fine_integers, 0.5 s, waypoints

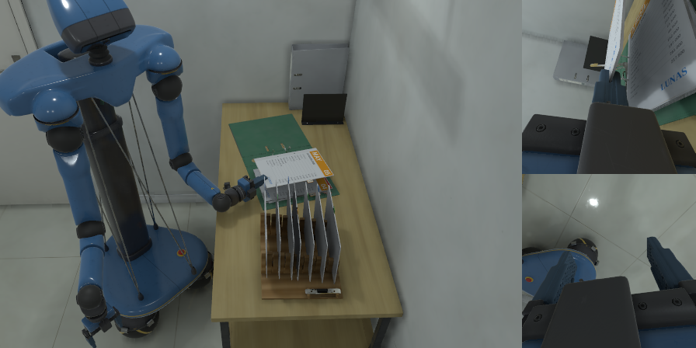R 459 -443 713, 0 0 -100, 0 -100 0, 94. L 445 378 870, 12 99 -2, 6 -2 -100, 2. Base. Camera 1364 -660 2155, -50 55 -67, 74 67 1
45924,-44286,71335,31413,0,-4,9400,44503,37804,87004,-15900,437,-1373,195,0,0,0

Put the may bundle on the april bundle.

45928,-44298,71319,31415,0,-3,9400,44250,37912,84026,-16058,-125,-1782,0,12,-6,-1
